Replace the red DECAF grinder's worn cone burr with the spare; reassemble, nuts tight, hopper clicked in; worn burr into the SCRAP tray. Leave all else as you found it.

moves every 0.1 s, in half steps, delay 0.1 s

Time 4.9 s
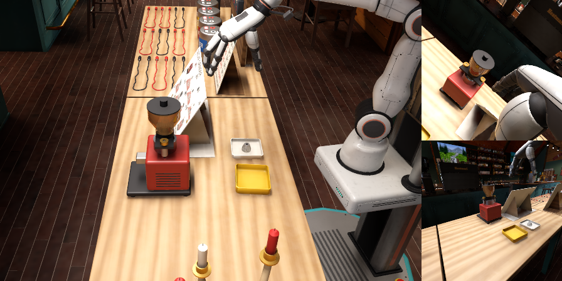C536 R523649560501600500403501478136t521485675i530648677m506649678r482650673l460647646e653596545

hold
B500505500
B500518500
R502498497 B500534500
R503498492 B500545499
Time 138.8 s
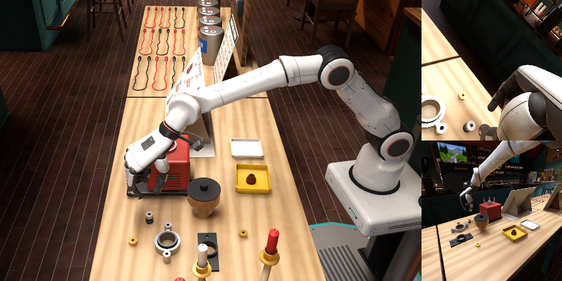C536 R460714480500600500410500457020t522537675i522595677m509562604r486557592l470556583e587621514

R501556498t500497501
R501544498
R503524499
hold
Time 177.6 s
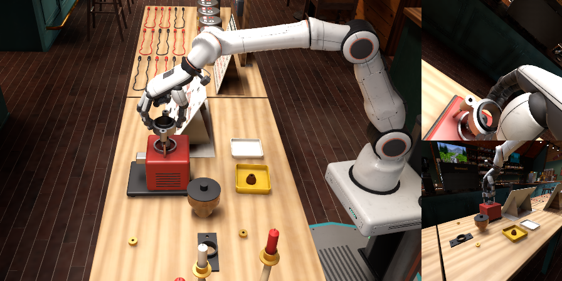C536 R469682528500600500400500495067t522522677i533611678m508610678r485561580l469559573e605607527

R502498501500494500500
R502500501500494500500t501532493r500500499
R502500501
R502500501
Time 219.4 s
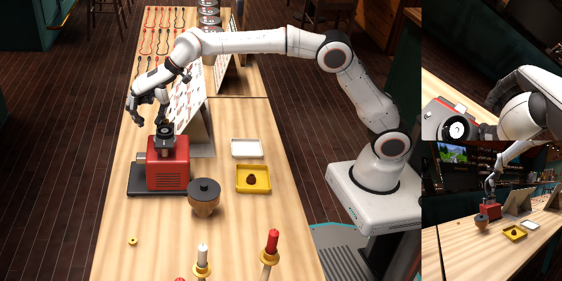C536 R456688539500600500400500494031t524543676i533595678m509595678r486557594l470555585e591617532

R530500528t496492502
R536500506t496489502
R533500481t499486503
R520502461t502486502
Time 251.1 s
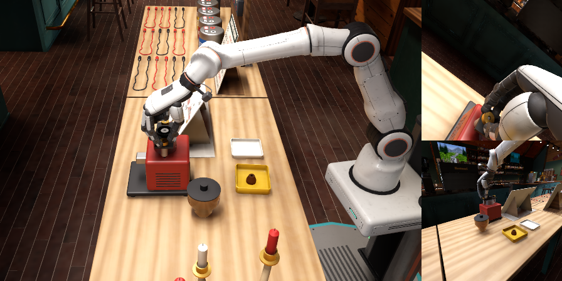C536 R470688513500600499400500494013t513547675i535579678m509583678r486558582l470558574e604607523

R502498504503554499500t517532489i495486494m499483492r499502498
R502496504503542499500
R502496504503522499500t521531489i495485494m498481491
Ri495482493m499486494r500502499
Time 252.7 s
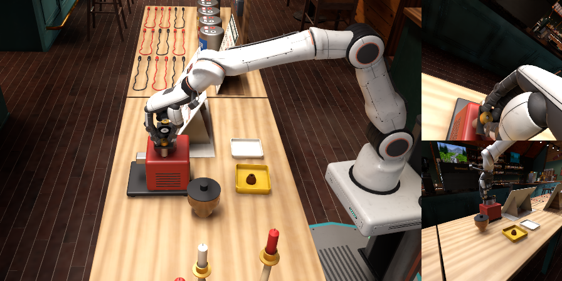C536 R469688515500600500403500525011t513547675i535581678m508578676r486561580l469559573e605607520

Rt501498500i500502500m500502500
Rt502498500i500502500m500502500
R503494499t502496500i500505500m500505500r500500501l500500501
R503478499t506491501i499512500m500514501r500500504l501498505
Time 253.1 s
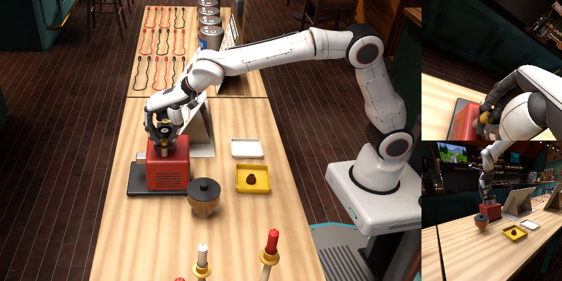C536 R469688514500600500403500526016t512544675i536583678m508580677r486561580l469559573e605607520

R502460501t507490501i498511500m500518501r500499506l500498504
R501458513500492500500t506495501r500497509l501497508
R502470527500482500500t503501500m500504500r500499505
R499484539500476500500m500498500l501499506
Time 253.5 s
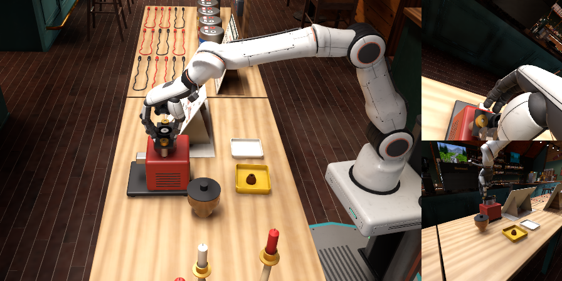C536 R469682515500600501403500524040t520535677i534595678m509597678r486560586l469557578e606606520

R497494546500470500500t501502500r500500503
R500500549498468499500l500500503
R500500549498468499500
R500498549497468501500r500499502
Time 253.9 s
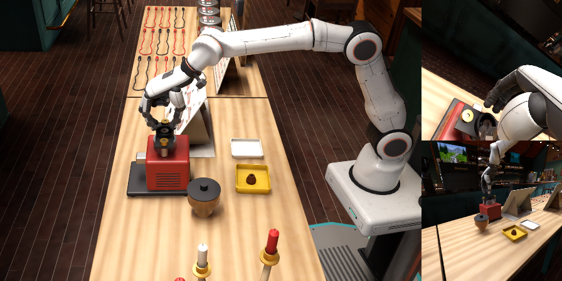C536 R469680524500600501400500503037t521538676i534595678m509596678r486559591l470555584e605607525

R500498549499468502500l501500500
R500498549500470500500
R499500547498470499500r500499501
R500504538497476501500
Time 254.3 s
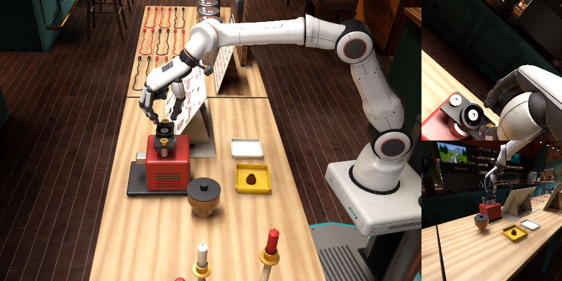C536 R468680534500600501402500478037t521538677i534595678m509596678r486558593l470555585e602609531

R500512526497484501500
R501524513500492500500
R501534506
R503526499500500500500
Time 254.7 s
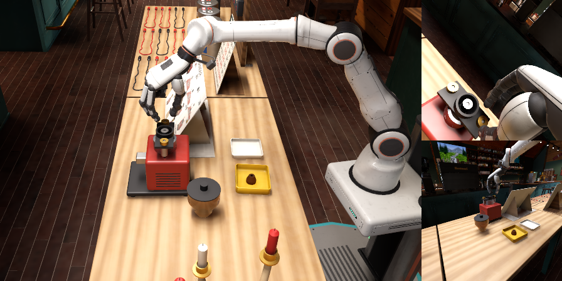C536 R468683540500600500406500465037t521538677i534595678m509596678r486557594l470555585e598612535

R503510499
hold
hold
hold
hold
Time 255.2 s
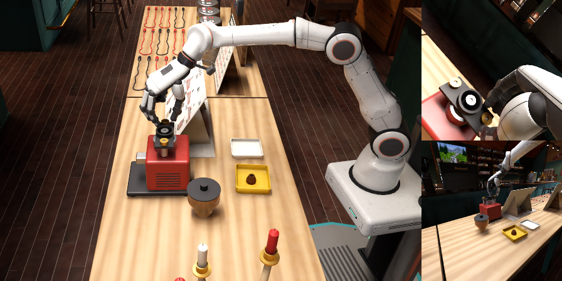C536 R468686541500600500406500465037t521538677i534595678m509596678r486557594l470555585e598612535

hold
R502498501
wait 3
R502504501t500504500i500494500m500496500
R502510501t500505500
R500508500i500494499m500496500
Rt500504500i500493499m500496500
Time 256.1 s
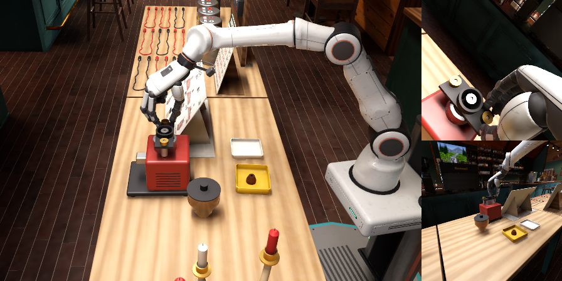C536 R468688541500600500406500465028t521541677i534590678m509592678r486557594l470555585e598612535

R503498499t500501500i500494500m500496500
Rt500499500m500496500
Ri500496500m500496500
Ri499500500m500496500
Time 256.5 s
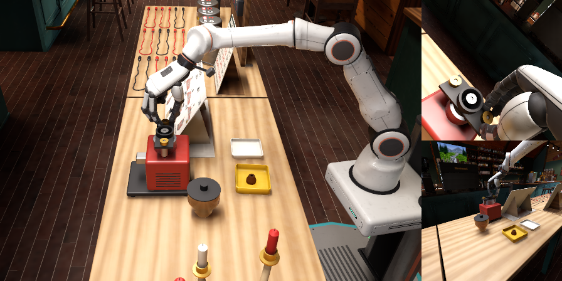C536 R468688541500600500406500465023t521542677i534584678m509587678r486557594l470555585e598612535

Rm500496500
R503498499m500496500
Rm500496500
Rt501506499i500496499m500498499
R503498499500504500500t502517496i499492497m500494497r500501497l500501497
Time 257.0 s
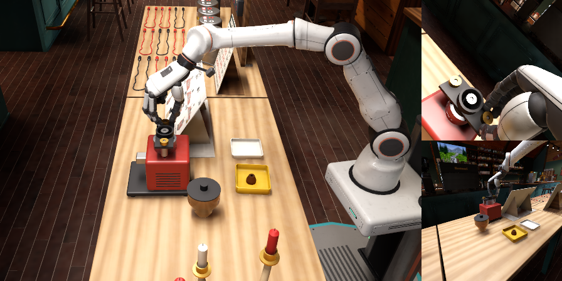C536 R468688541500600500406500465022t521541677i533585678m509583678r486557594l470555585e598612535

R503498499500524500500i499491497r500500496l501500496
R503496499500544500500t502518495i499491497m500492496r500500496l501501496
R503496499500552500500t503522494i498490497m499491496r500500496l501501496
R501496498502552501500t505524492i498488496m499489495r500500496l501501496
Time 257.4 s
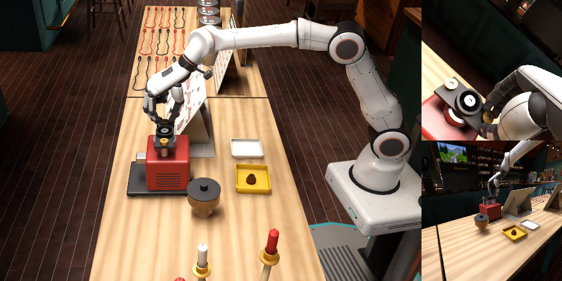C536 R468688541501600499402500482017t520544676i534582678m509582677r486557590l470556581e600610533

R500496500502552501500t506527491i497487495m499488494r500500496
R500496500502552501500t509530489i497486494m500486493r499501496l500501497
R500496500502554501500t511529489r499501496l500501497
R502496501503556499500t514529490m499485493r499501496l500501497
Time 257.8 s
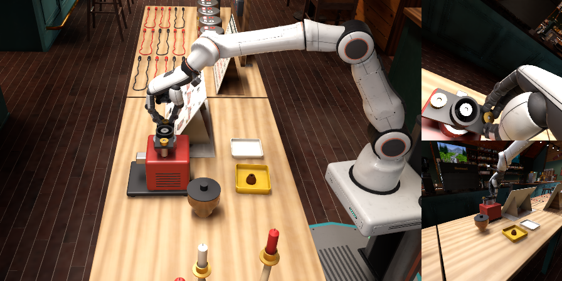C536 R468688540500600498402501521013t514547675i534580677m508582677r486557585l470557577e603608529

R502496501503556499500t516529490i496488496r500501497l500501497
R501494503503554499500
R501494503503538499500t516529489i496487495r500502498l500501498
hold
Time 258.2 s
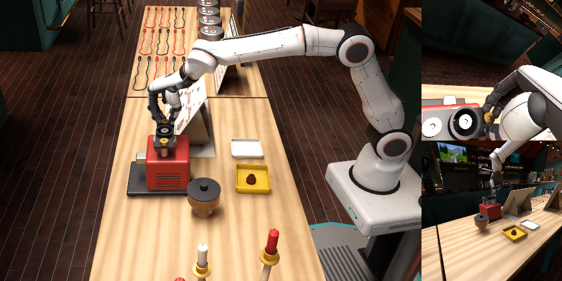C536 R468688540500600499418501558013t514547675i534580677m508583677r486558581l469559573e601609524

Rt517529489r499502499
hold
Rt515525492i497489496m500486494
Rt505511497i499495498m500494497
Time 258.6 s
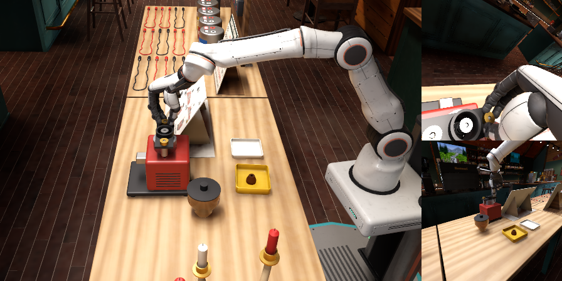C536 R468688540500600500422500563014t516547675i534580677m508583677r486560580l469559572e600610524

R501494503t498500500i500500499m500501500r501499500
Rt498499500i500501500m500501500
Rt499499500i500502500m500502500
R503494502t500499499i500502500m500502500
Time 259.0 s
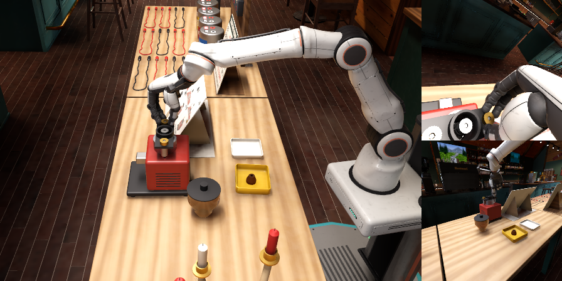C536 R468688541500600500422500563018t514544676i534582677m508584678r486560580l469559572e599610524

Rt501497499i500505500m500505500r499500501l500500501
R503478499t504492500i500513500m500509500r499499503l500499502
R504458498t505497501i499509500m501504500r500498509l501497507
R513454482500494500500t505494502i499509501m501507501l501498505
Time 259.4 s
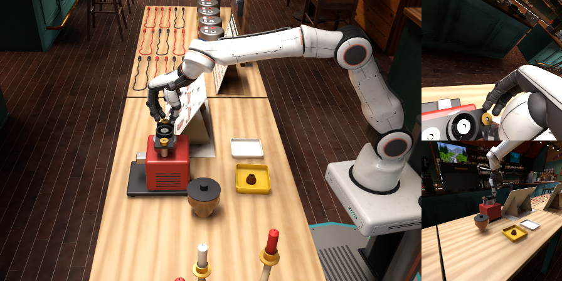C536 R468685541500600500423500563031t517539675i534591677m508591677r486559582l469559574e600610524

R527466465500484500500t503492501i500509501m501510501r500499504l501498508
R540480445500476500500t502486500i500513500m500515500r500500503l501499506
R549490429500470500500t501483500i500516500m500517500r500500503l501499505
R554498423500468500500t501482500i500517500m500517500
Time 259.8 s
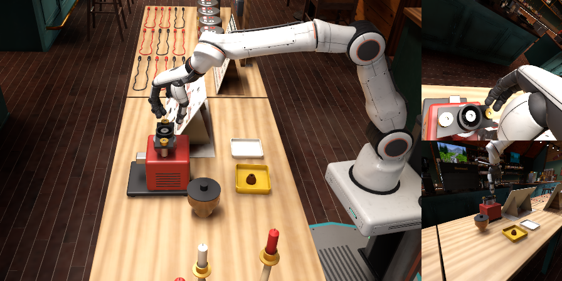C536 R474679531500600500415500552054t521528676i534604678m509604678r486557589l470556583e607606522

R557500420498466499500t501482500i500518500m500518500r500500503l500500501
R556498422498466499500t500482500i500518500m500518500r499500503l500500501
R556498422498466499500t500484500i500516500m500516500
R554502423498468499500t500490500
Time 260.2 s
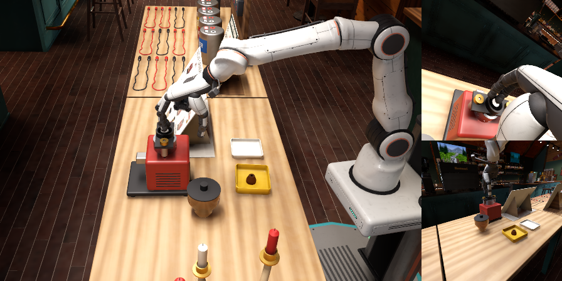C536 R486679514499600501404499529100t521506677i534627678m509627678r486557593l470556584e620600521

R553508427498468499500
R548530436497472498500
R539554446497478498500
R529576457497482498500m500501500
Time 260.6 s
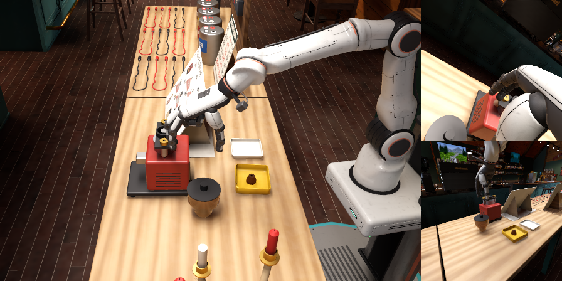C536 R496683499499600501400499507114t521498676i534634678m509634678r486557594l470556585e629598520

R524586466498486499500
R519576474498490499500
R513556482497492501500
R508528491497496501500
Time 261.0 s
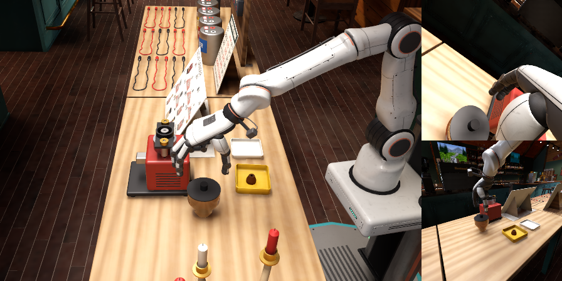C536 R501700491500600501400500496114t521498676i534634678m509634678r486557594l470556585e628598519

R506512499
R502500501
hold
hold
hold
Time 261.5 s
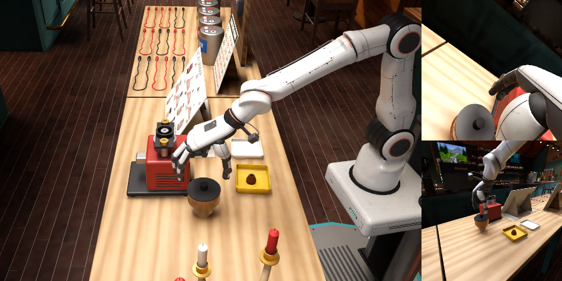C536 R501702490500600500400500495114t521498676i534634678m509634678r486557594l470556585e627598519

hold
R501500503
hold
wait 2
R504520500
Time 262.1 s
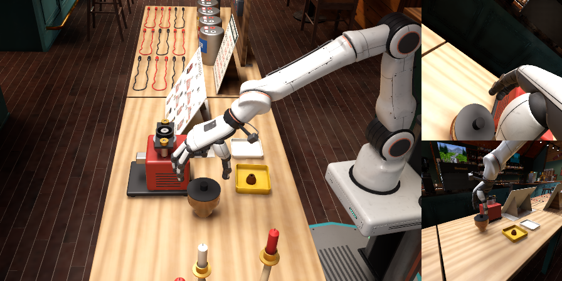C536 R501703491500600500400500495114t521498676i534634678m509634678r486557594l470556585e627598519

R507544500500498500500
R504560500
R502558501t500504500i500498500m500498500
R502556501t500509500i500492500m500492500
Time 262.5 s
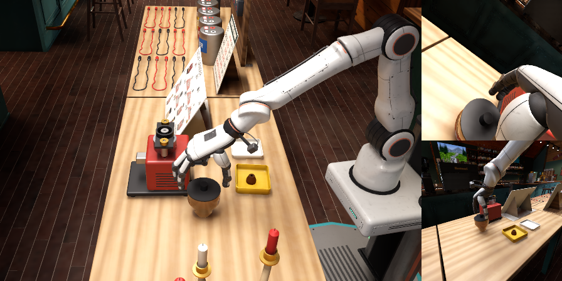C536 R502713490500600500400500495114t521498676i534634678m509634678r486557594l470556585e624599518

R502546501t500513500i500488500m500488500
R503526502t500513500i500488500m500488500
R502506501t500501500i500501500m500501500
Rt501512500i499498500m500499499r500500498l501500498
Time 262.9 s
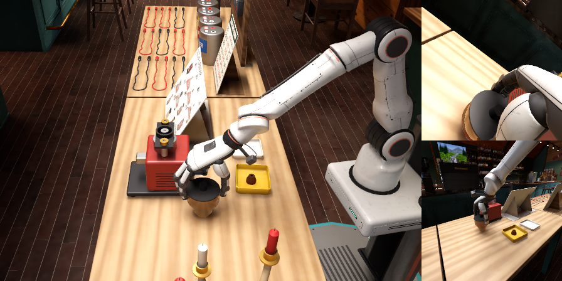C536 R502721490500600500400500495096t521507676i534624678m509624678r486557594l470556585e620600517

Rt501524500i499491501m500492499r500500496l501500496
Rt502533498i499485500m500486498r500500496
Rt501530498r500500496l501501496
Rt502533497i499482499m500483498r500501496l501501496
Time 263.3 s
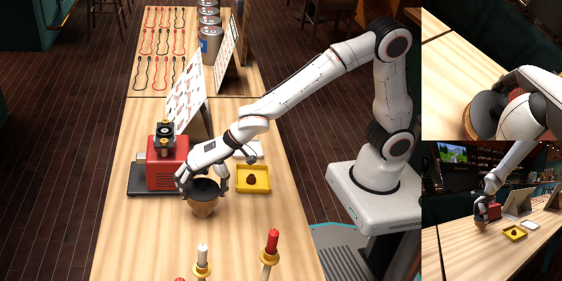C536 R502721490500600500400500495094t521510677i534625678m509625678r486557590l470556581e620600517

Rr500501496
R501496503r500501496l500501497
R501480503r500501496l500501497
R501462503
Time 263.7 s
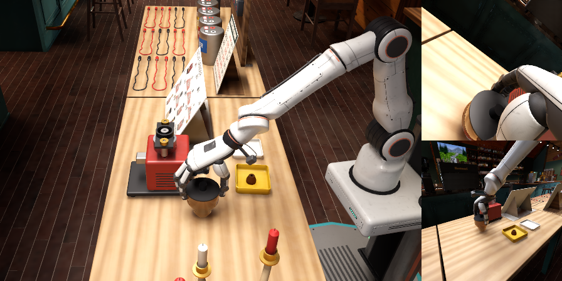C536 R502721491500600500400500495094t521509677i534624678m509624678r486558585l470557577e620600517

R501450503r500501496l500501497
R500444504
R494428510
R489408514r499502498l500501498
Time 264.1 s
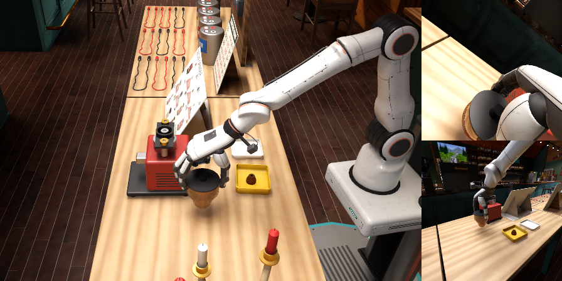C536 R501710491500600500400500495094t521509677i534624678m509624678r486559581l469559574e624599518

R488398519
R487396520
R483396523
R478402527
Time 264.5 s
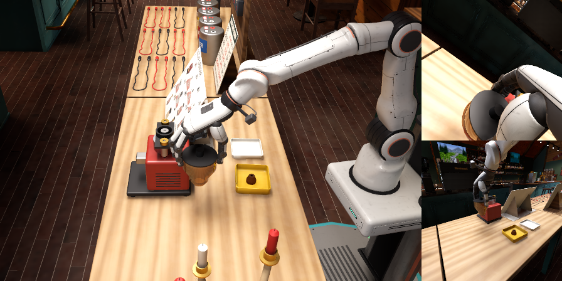C536 R498688495500600500400500495094t521509677i534624678m509624678r485560579l469560572e629598520

R473404532
R469408537
R460424548
R449446558
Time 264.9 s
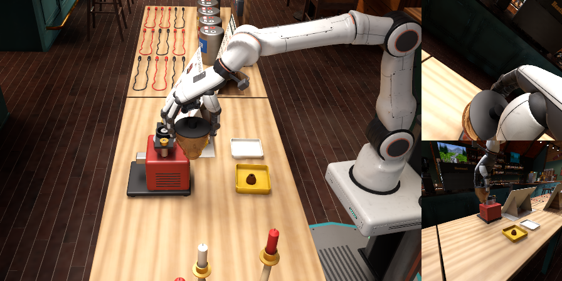C536 R491668502500600500400500495094t521509677i534624678m509624678r485560579l469559572e628598521

R441472567
R436490575502502501500
R435498577
R438500572
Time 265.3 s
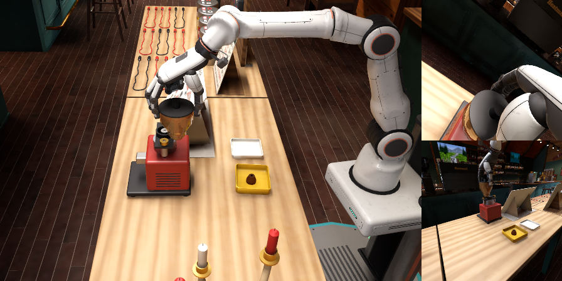C536 R478663517501600500400501495094t521509677i534624678m509624678r485560579l469559572e616602523

R454504554
R473506532
R488504516
hold
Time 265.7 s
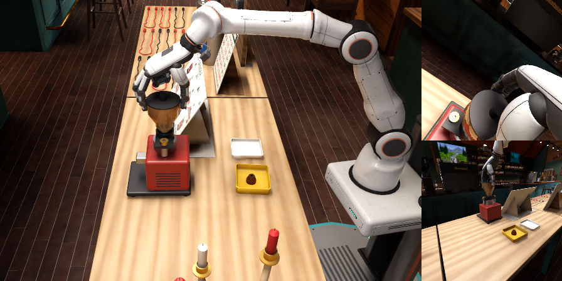C536 R468664528501600500400501495094t521509677i534624678m509624678r485560579l469559572e604607527

hold
hold
hold
hold
R504496498
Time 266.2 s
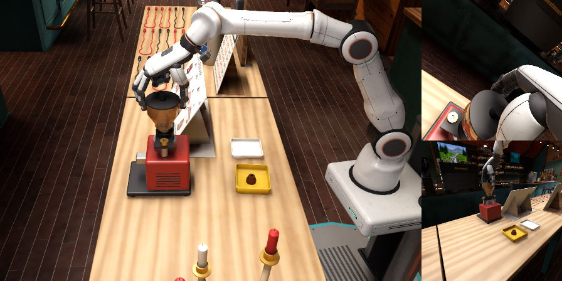C536 R468665528500600500400500495094t521509677i534624678m509624678r485560579l469559572e604607527

hold
hold
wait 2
R506498499
R507498500
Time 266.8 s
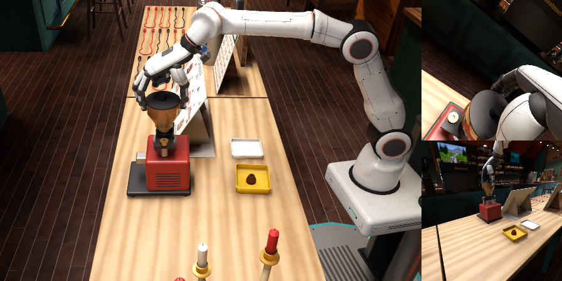C536 R469664528500600500400500495094t521509677i534624678m509624678r485560579l469560572e605607527

R504500500
R502502501
R502506501
R503508499
